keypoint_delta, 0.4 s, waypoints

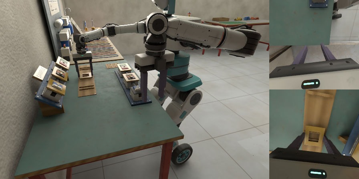R -369 483 1101, 0 100 0, -96 0 -28, 83. L 67 321 523, 0 100 0, 91 0 41, 62. Base. Camera 508, 0 49 87, 100 1 0

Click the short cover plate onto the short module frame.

R506471495492500498510500503 B500500500
